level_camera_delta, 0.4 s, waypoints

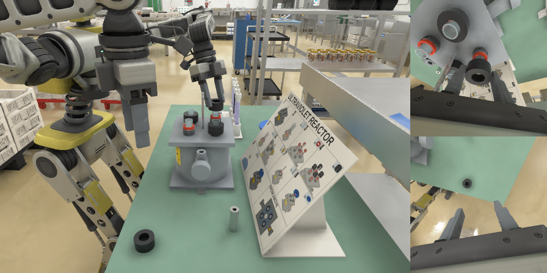R -112 192 395, 0 100 0, 47 0 -88, 58. L 33 283 802, 23 94 -25, 73 0 69, 47. Base. Camera 523, 0 45 89, 100 -1 0

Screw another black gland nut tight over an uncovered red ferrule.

R500500500500499500500 L500530500500500500490 B500500500
